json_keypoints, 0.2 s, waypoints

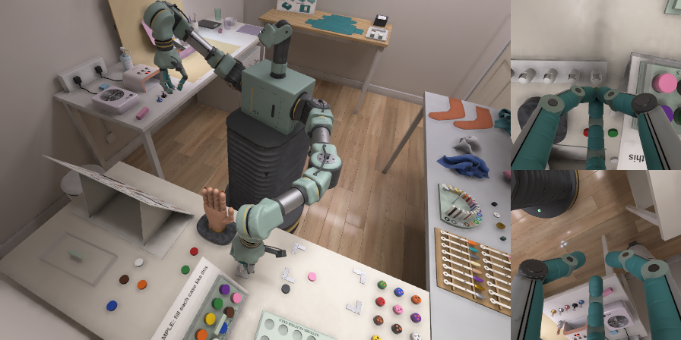R 375 -251 322, 0 1 -100, 74 -67 -1, 28, tips 0 -22 147, 19 11 147, -19 11 146. L 636 358 88, 3 -6 -100, 57 82 -3, 2, tips 0 10 146, 7 -4 146, -8 -4 146. Base. Camera 891 552 844, -55 -40 -73, -63 77 6
{"right": {"points": [375.2, -251.2, 441.9, 357.1, -234.6, 322.1, 392.5, -266.6, 321.8], "thumb": [0.0, -22.2, 146.9], "index": [18.7, 10.7, 146.7], "middle": [-18.8, 11.0, 146.3]}, "left": {"points": [632.7, 365.3, 207.5, 642.5, 366.7, 87.4, 630.1, 348.9, 88.1], "thumb": [0.0, 9.6, 146.2], "index": [7.2, -4.1, 146.5], "middle": [-7.7, -4.2, 146.4]}, "base": [0.0, 0.0, 0.000]}

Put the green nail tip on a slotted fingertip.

{"right": {"points": [374.3, -251.3, 442.0, 356.9, -235.3, 322.0, 392.2, -266.6, 322.0], "index": [19.0, 10.7, 146.8], "middle": [-19.1, 11.1, 146.5]}, "left": {"points": [633.4, 348.7, 252.5, 642.9, 350.5, 132.5, 634.5, 332.3, 133.2], "thumb": [0.0, 9.1, 145.9], "index": [4.9, -3.0, 146.3], "middle": [-6.2, -3.6, 145.7]}, "base": [-0.1, -0.3, 0.000]}
